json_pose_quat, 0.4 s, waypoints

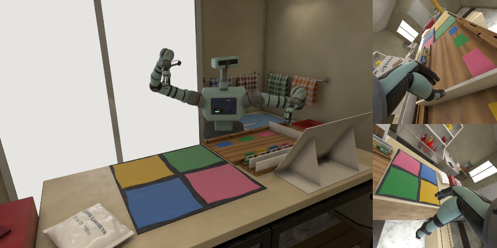R 441 -332 348, 0 0 -100, 100 0 0, 81, tips 13 -10 103, 18 89 104, 3 90 105. L 359 398 91, 12 -4 -99, -81 57 -12, 22, tips 12 -22 105, 17 -56 106, 3 -57 106. Base. Camera 1919 14 589, -94 -15 -31, -15 99 -5
{"right": {"position": [0.441, -0.332, 0.348], "rotation": [0.000, -0.707, -0.707, -0.001], "gripper": 0.081, "thumb": [0.013, -0.010, 0.103], "index": [0.018, 0.089, 0.104], "middle": [0.003, 0.090, 0.105]}, "left": {"position": [0.359, 0.398, 0.091], "rotation": [0.045, -0.462, 0.884, -0.046], "gripper": 0.022, "thumb": [0.012, -0.022, 0.105], "index": [0.017, -0.056, 0.106], "middle": [0.003, -0.057, 0.106]}, "base": [0.000, 0.000, 0.000]}

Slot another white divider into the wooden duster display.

{"left": {"position": [0.428, 0.443, 0.103], "rotation": [0.001, -0.656, 0.755, -0.009], "gripper": 0.023, "middle": [0.003, -0.056, 0.106]}}
